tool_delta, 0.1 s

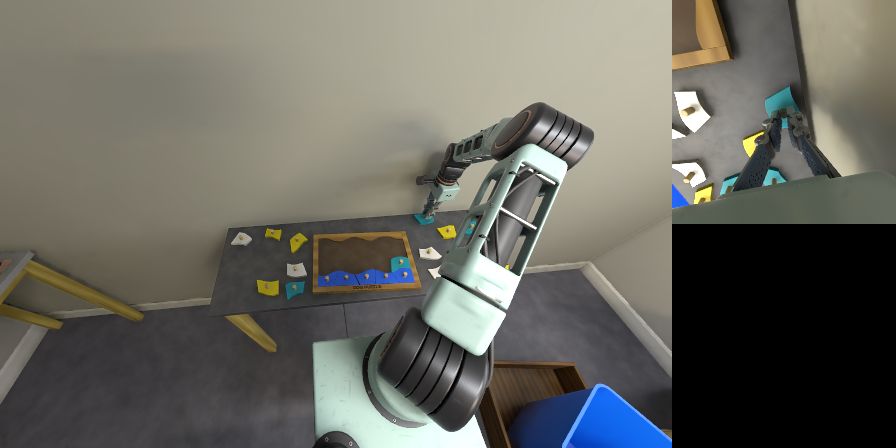R 368 688 607, -1 100 6, -14 -6 99, 11. Base. Camera 741, 0 78 62, 100 0 0

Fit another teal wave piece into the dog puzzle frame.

R516496470500500502495 B500500500
